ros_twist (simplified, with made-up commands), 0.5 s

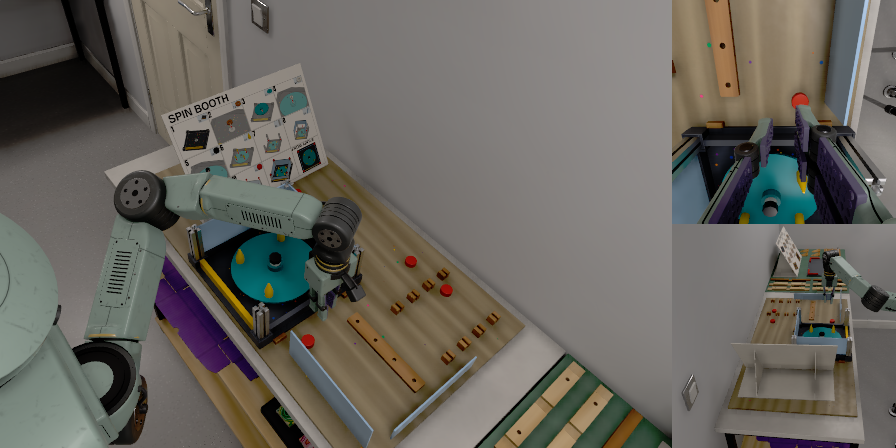R 651 -53 157, 1 1 -100, -100 1 -1, 21. Base. Camera 240 -448 1023, 49 47 -74, 76 -64 9

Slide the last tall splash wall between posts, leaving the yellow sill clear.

twist: {linear: {x: -0.121, y: -0.165, z: -0.026}, angular: {x: 0.00, y: 0.00, z: 0.00}}
gripper: {position: 0.021}
cmd_vel: {linear: {x: 0.000, y: 0.000}, angular: {z: 0.000}}
